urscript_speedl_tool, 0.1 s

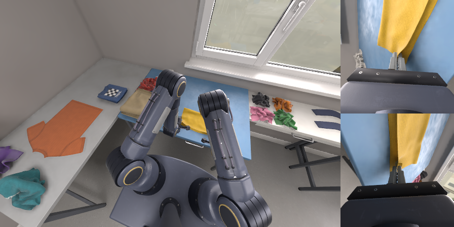R 333 751 312, 35 66 66, 9 -73 68, 2. L 78 750 436, 35 66 67, -9 73 -67, 2. Base. Camera 1556, 0 83 56, 100 0 0

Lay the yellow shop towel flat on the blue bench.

speedl(in_tool([-0.005, -0.013, -0.008, 0.00, 0.00, 0.00]), a=5) # right
rq_move(252) # right
speedl(in_tool([-0.004, 0.014, -0.011, 0.00, 0.00, 0.00]), a=5) # left
rq_move(255) # left
set_base([0.000, 0.000, 0.00])
